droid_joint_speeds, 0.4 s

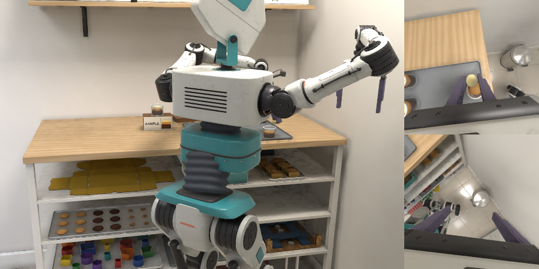R joints 2 119 19 108 125 -98 25, 340 -399 234, 0 0 -100, 0 -100 0, 128. L joints 111 18 -110 86 -76 60 21, 551 4 90, 25 -24 -94, -70 -72 0, 36. Torso joints 315. Base. Camera -1274 -777 560, 81 53 -27, 55 -84 1

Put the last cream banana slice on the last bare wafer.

[0.00, 0.00, 0.00, 0.00, 0.00, 0.00, 0.00, 0.00, 0.03, 0.09, -0.02, 0.16, -0.03, -0.02, 0.07, 0.75, 0.000, 0.000, 0.000, 0.000]
